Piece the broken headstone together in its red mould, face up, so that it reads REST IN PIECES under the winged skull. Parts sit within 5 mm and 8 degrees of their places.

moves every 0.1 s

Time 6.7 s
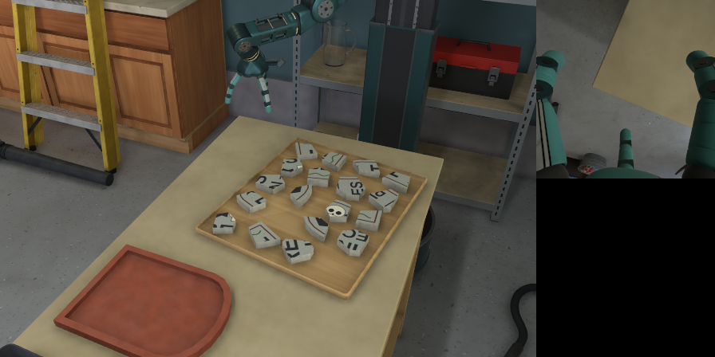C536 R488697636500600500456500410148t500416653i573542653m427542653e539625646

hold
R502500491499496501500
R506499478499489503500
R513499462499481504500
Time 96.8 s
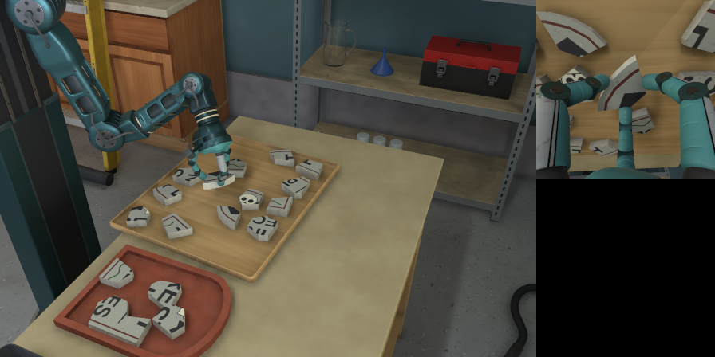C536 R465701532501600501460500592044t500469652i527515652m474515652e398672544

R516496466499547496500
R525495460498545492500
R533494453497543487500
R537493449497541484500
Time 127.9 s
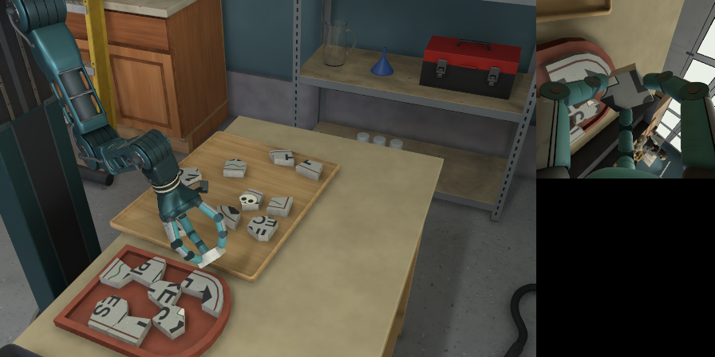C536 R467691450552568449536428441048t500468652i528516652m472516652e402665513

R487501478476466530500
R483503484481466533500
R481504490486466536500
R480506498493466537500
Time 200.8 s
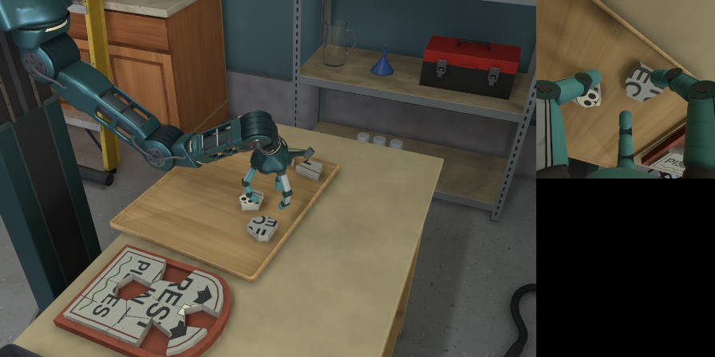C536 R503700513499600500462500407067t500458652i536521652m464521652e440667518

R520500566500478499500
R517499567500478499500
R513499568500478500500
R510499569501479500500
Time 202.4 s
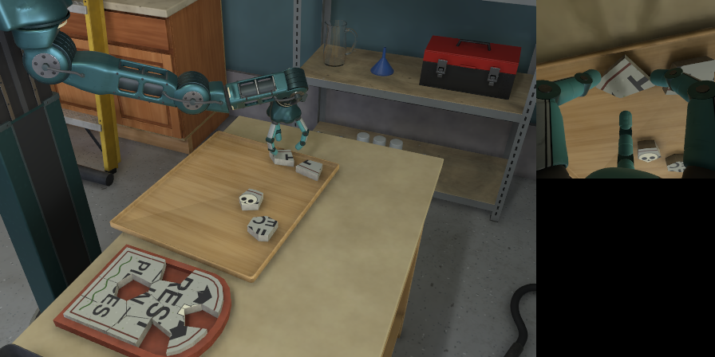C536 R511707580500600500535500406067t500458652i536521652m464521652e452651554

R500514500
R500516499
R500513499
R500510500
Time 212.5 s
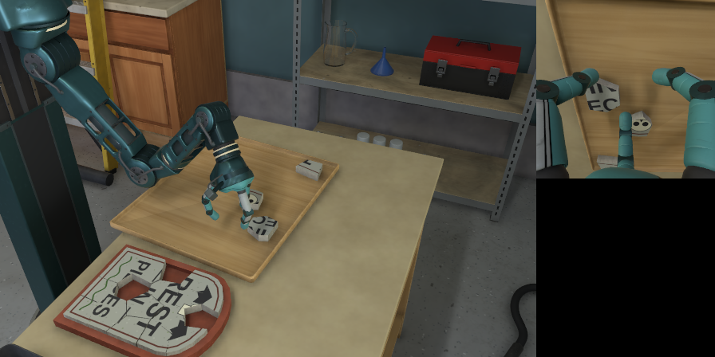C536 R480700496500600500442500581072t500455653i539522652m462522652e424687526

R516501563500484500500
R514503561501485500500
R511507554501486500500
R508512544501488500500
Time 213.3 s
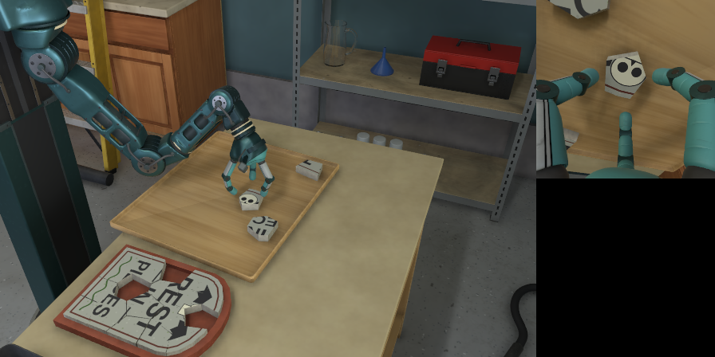C536 R488707530499600500420500560072t500455653i539522652m462522652e422690542

hold
hold
R500506499
R500512499500500499500
R500514499
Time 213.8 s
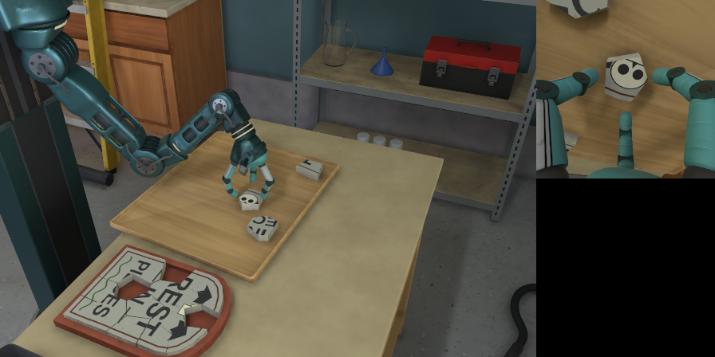C536 R488710530500600500420500560072t500455653i539522652m462522652e420691542

R501513500
R500511500
R500508500
R500504500
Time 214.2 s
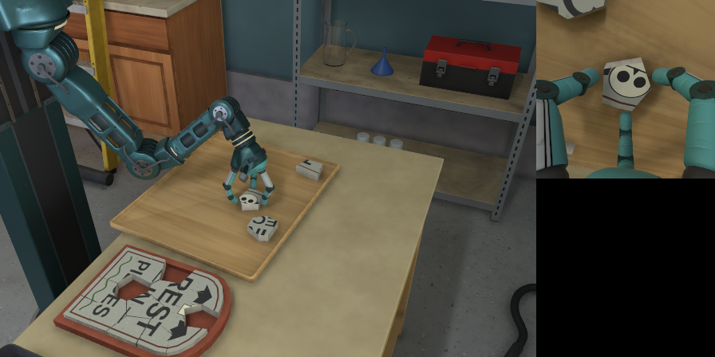C536 R488714530500600500420500560072t500455653i539522652m462522652e418693542

hold
hold
hold
Rt500505500i496498500m504498500
hold
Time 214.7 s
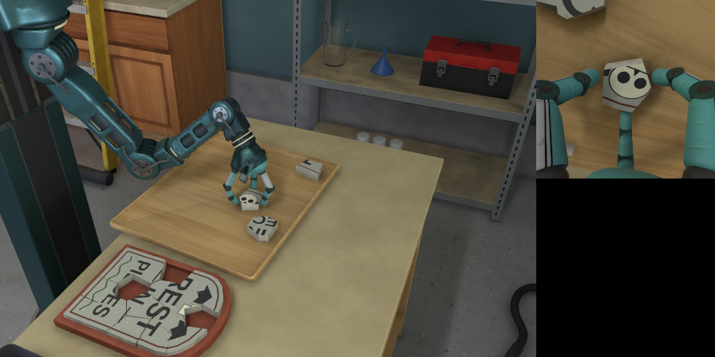C536 R488715530500600500420500560068t500458653i537521652m463521652e418693542

Rt500505500i496498500m504498500
Rt500505500i496498500m504497500
Rt500505500i496498500m504497500
Rt500502500i496498500m504497500
Rt500503499i497498499m503498499
Rt500507498i491495498m508495498
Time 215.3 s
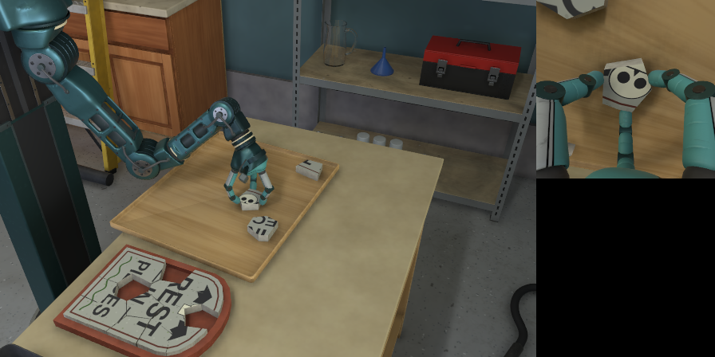C536 R488715530500600500420500560059t500463652i533519652m468519653e418693542

Rt500512497i486492496m513492496
Ri485491495m514492495
R500491499t500511497
R500476499
R499467488500505500500
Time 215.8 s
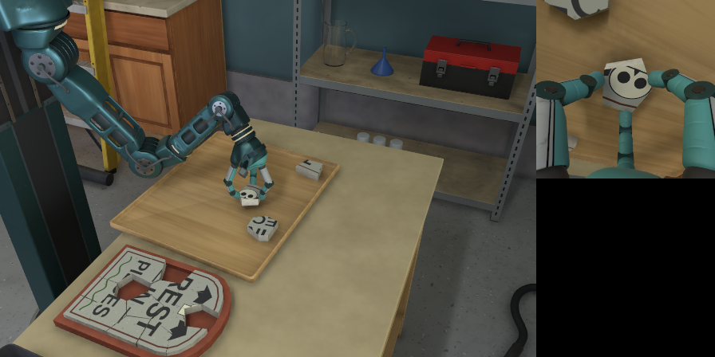C536 R488709529501600500420500560057t500464652i533519652m468518652e420692542

R496467469500515500500m513493496
R493476450500523500500
R492487439500527501500
R490495435500528501500
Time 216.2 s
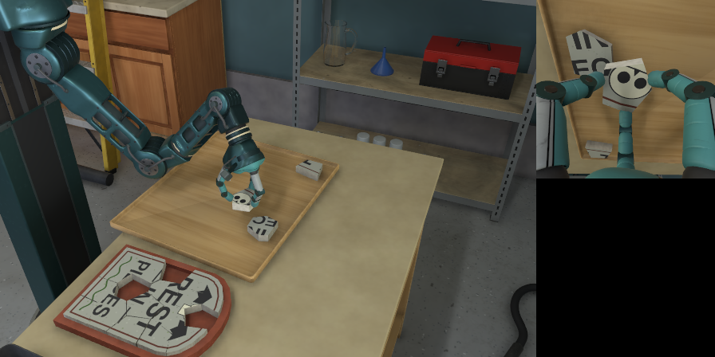C536 R485700508500600500445500583057t500464652i533519652m468518652e426687534

R489498435500529500500
R488500435500529500500
R487500436499528500500
R486500436499527500500
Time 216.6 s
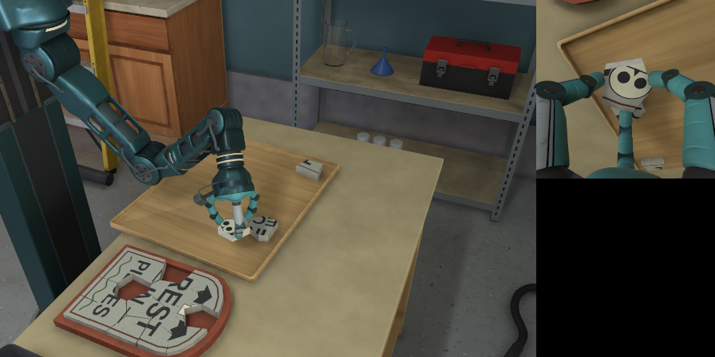C536 R480700481500600501483499599057t500464652i533519652m468518652e428682521

R486499436499527500500
R484499436500526500500
R483500436499526500500
R482500438499525500500
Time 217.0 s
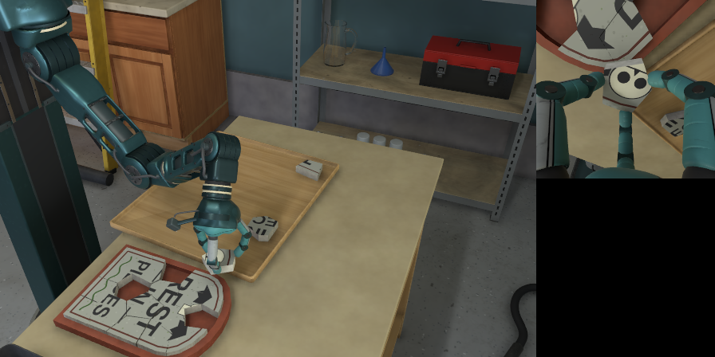C536 R473700454500600501521499598057t500464652i533519652m468518652e428674506

R482500441499524500500
R483503446500522500500
R485507453499518500500
R488511465499513500500
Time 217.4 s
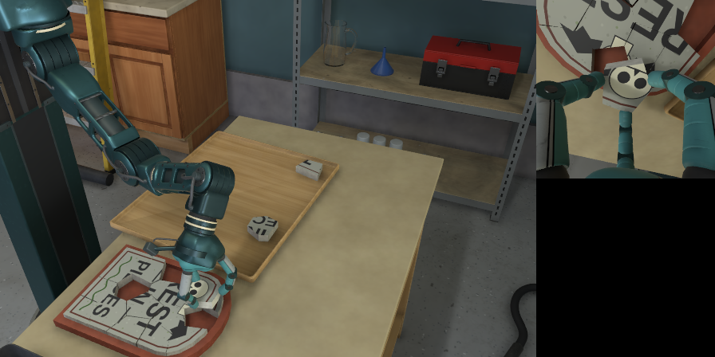C536 R466703432500600500549499587057t500464652i533519652m468518652e428662492

R492516479499508500500
R496514490499505500500
R499507497
R501501499500500500500
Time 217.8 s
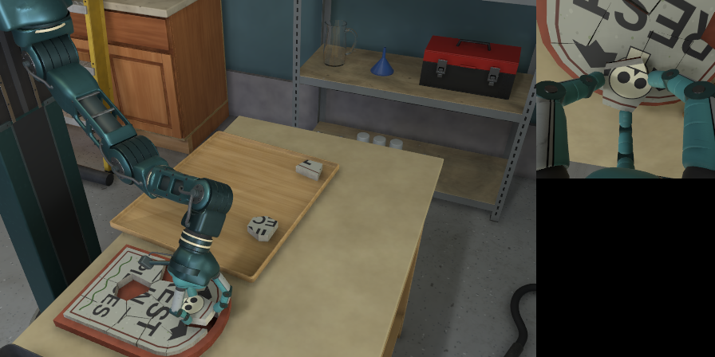C536 R464707428500600500554500584057t500464652i533519652m468518652e427658489

hold
hold
hold
R501501501499500501500
R501503501498500501500
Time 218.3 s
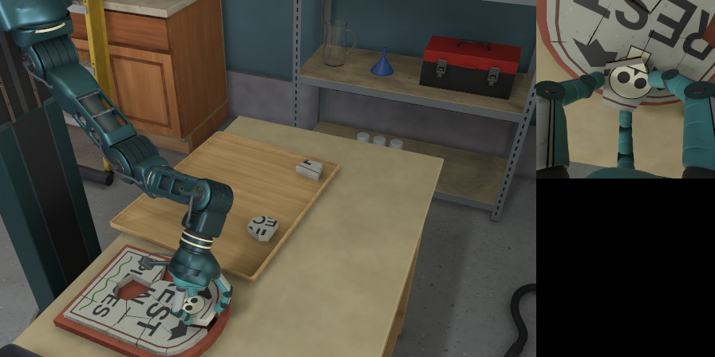C536 R465707428500600500554500584057t500464652i533519652m468518652e428657489

R501504500
R501506500
R500507500
R500507500
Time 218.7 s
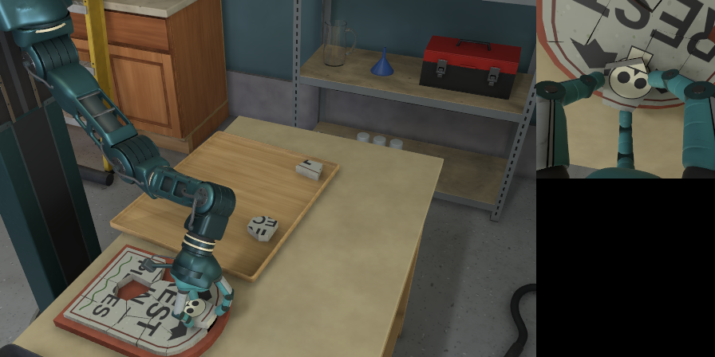C536 R465710428499600499554502584057t500464652i533519652m468518652e428658489

R501506500501500503500
R501504500502500505500i486490495m513494496
R501502500501500504500i486490495m513494496
R500502500i486490495m513494496
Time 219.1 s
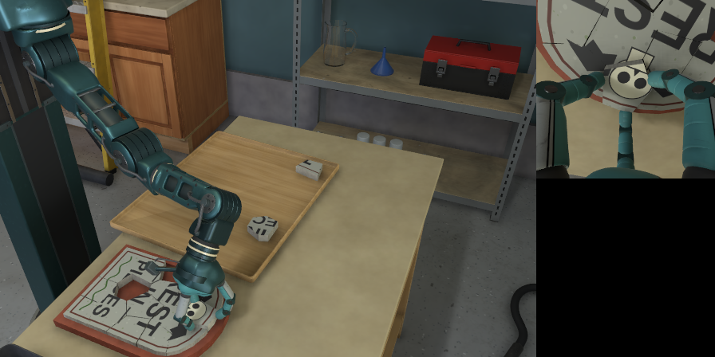C536 R465712428495600500554503584057t500464652i533519652m468518652e430652488

Ri486490495m513494496
Ri487491496m513494496
Ri487491496m513494496
Ri487491496m513494496
Rt500508498i490493497m510495497
Rt500503499i496498499m503498499
Rt500499500i501500500m499500500
Rt500499500
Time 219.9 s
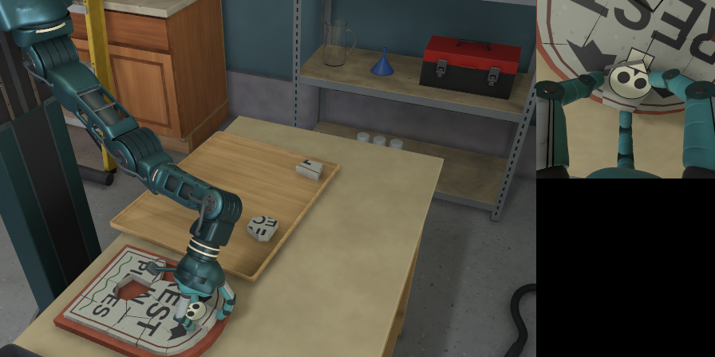C536 R465712428494600500554503584060t500462653i534520652m467519652e430652488

Rt500498500i502501500m499501500
Rt500498500i502501500m498501500
Rt500495500i505503500m496503500
Ri506503500
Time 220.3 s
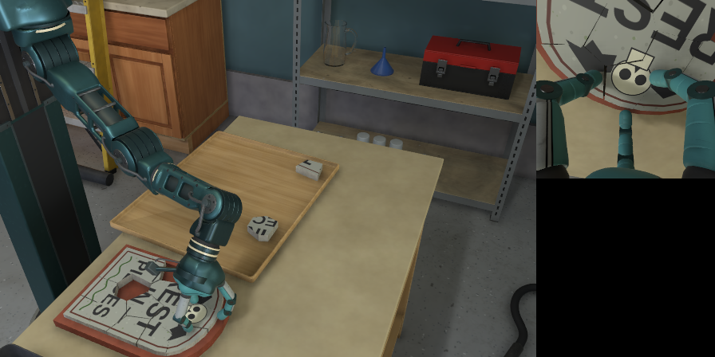C536 R465712428494600500554503584067t500458653i537521652m464521652e430652488

hold
Ri504502501
hold
hold
R504486504500498500500
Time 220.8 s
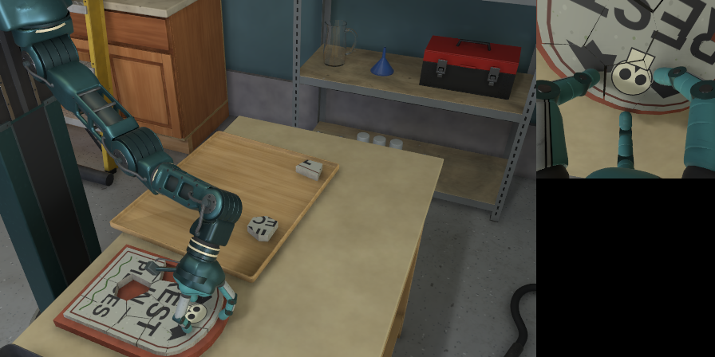C536 R465712428494600500554503584072t500457653i540523652m463522652e430652488

R511473509500495500500
R524470523500488499500i498499500
R534477537501480499500i497498500
R539488549501475498500
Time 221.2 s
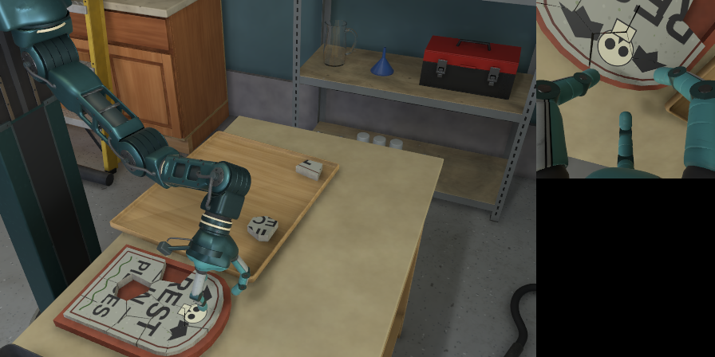C536 R474701437496600500539502592072t500457653i540523653m463522652e433656494

R539495554501473497500
R537500556501472497500
R536499557501472497500
R534500558501472498500
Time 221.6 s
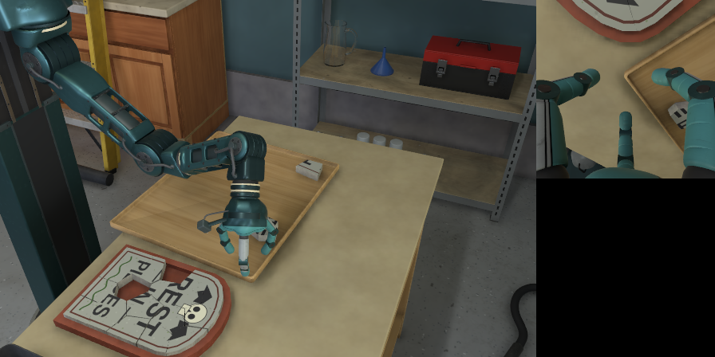C536 R490700460499600500500500600070t500457653i538522653m463522652e436665508

R534500559500472499500
R534500560500473500500
R533500560500473500500
R531500560501473500500
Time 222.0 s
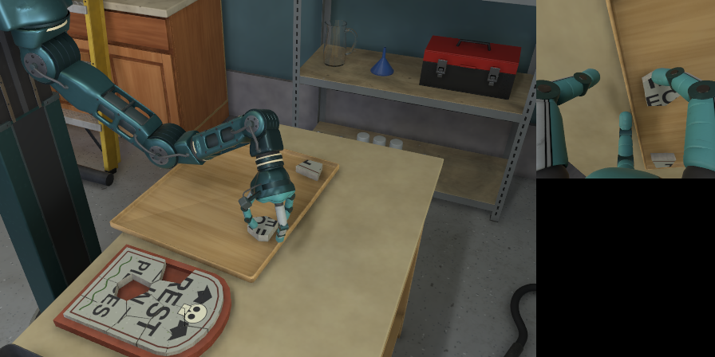C536 R504700485500600499461501592070t500457653i538522653m463522652e440669521

R529500561501473500500
R527500562501473500500
R526500563500473499500
R524500563500474499500
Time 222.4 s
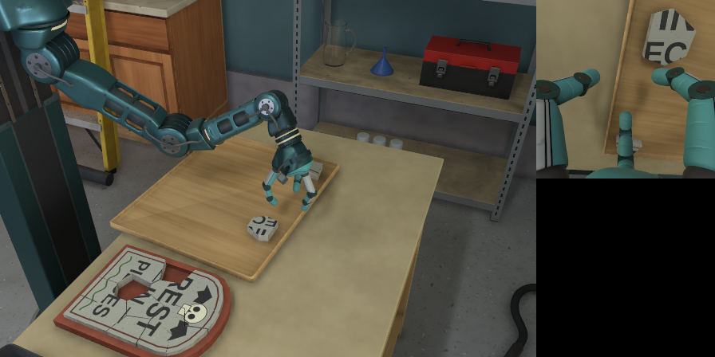C536 R516700511500600499428500570070t500457653i538522653m463522652e443668532

R522500564500474500500
R520500564501474500500
R519500565501474499500
R517501564501474499500
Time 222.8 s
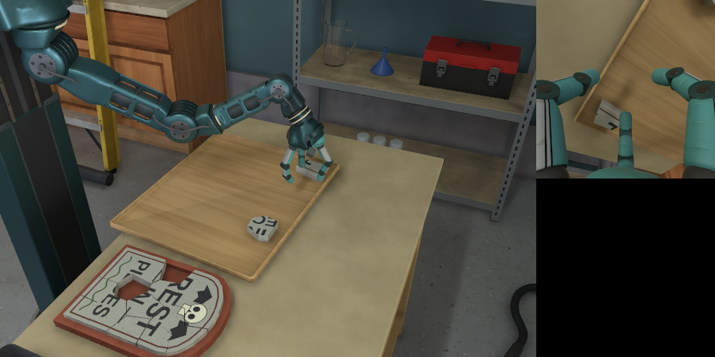C536 R525700538500600499407500538070t500457653i538522653m463522652e446664544

R515503561500476500500
R512507554500479500500
R509512544501483500500
R505515529501489499500
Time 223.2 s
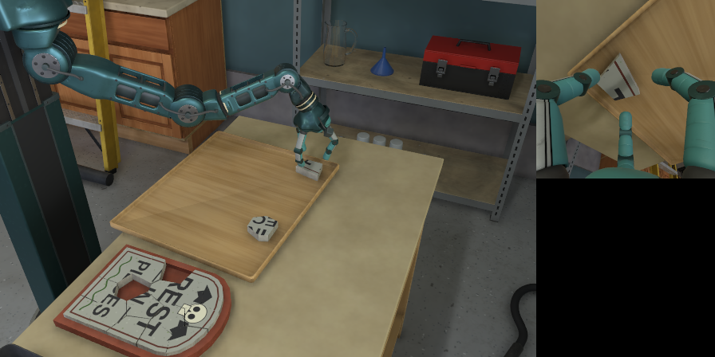C536 R530703561499600499400499507070t500457653i538522653m463522652e449659554

R503514516501494499500
R501510506
hold
hold
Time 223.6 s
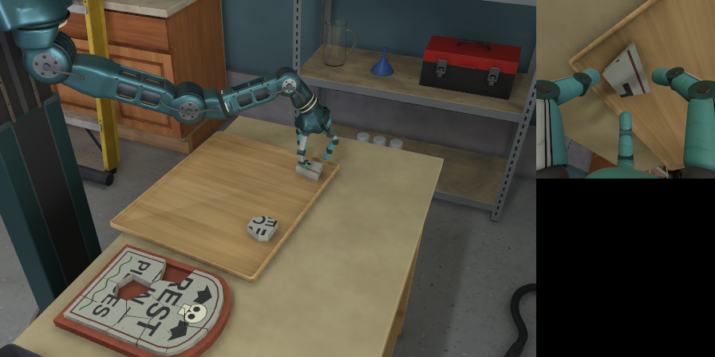C536 R531707565500600500400500502070t500457653i538522653m463522652e448658555

R500500500500500500500
hold
R500500500
R500501499
R500506499
R500512499
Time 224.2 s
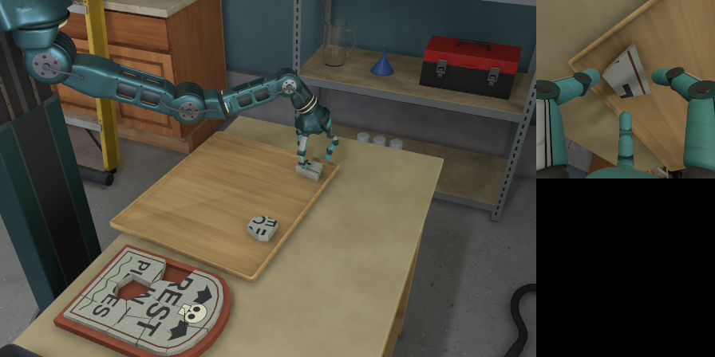C536 R531708565500600500400500502070t500457653i538522653m463522652e448658555

R500515500
R500513500
R500510500
R499508500
